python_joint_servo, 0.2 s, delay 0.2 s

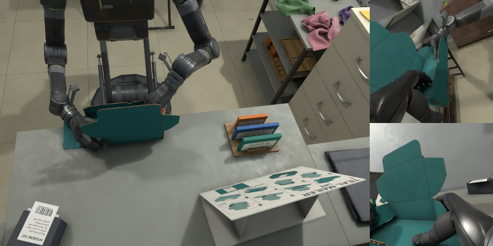R joints 12 14 -8 94 82 -33 -16, 537 -95 827, 31 84 -44, 88 -7 47, 88, tips 29 -4 124, 19 102 125, 4 97 125, -12 93 122, -28 98 106. L joints 31 27 -25 114 55 -82 -18, 443 103 840, 5 -7 -100, -51 86 -9, 76, tips 15 -1 124, 21 -92 125, 4 -93 125, -12 -94 121, -28 -94 108. Torso joints 256. Base. Camera 1074 31 1800, -49 16 -86, 16 98 9
right.servo_j([0.207, 0.243, -0.133, 1.644, 1.433, -0.584, -0.273])
right.gripper.move(0.088)
right.move_thumb(0.029, -0.004, 0.124)
right.move_index(0.019, 0.102, 0.125)
right.move_middle(0.004, 0.097, 0.125)
right.move_ring(-0.012, 0.093, 0.122)
right.move_little(-0.028, 0.098, 0.106)
left.servo_j([0.536, 0.480, -0.432, 1.981, 0.966, -1.435, -0.316])
left.gripper.move(0.076)
left.move_thumb(0.015, -0.001, 0.124)
left.move_index(0.021, -0.092, 0.125)
left.move_middle(0.004, -0.093, 0.125)
left.move_ring(-0.012, -0.094, 0.121)
left.move_little(-0.028, -0.094, 0.108)
torso.move(0.256)
base.move(0.000, 0.000, 0.000)

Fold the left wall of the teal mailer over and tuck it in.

right.servo_j([0.212, 0.233, -0.135, 1.592, 1.482, -0.588, -0.385])
right.gripper.move(0.090)
right.move_thumb(0.000, -0.006, 0.122)
right.move_index(0.020, 0.101, 0.126)
left.servo_j([0.615, 0.508, -0.438, 1.843, 1.165, -1.471, -0.581])
left.move_ring(-0.012, -0.088, 0.122)
left.move_little(-0.028, -0.095, 0.107)
